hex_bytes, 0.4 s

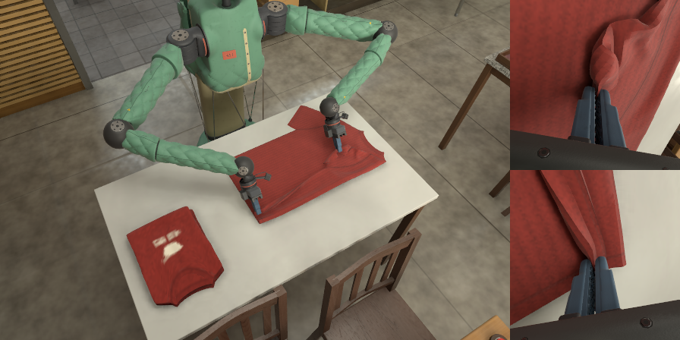R -5 1404 807, 27 83 -49, 39 -56 -73, 4. L 376 1404 1137, 27 82 -50, 40 -57 -72, 3. Base. Camera 1430, -1 81 59, 100 1 0

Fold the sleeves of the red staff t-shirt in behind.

7FF80580F800800800FB28038007EA800800800FAC800800800
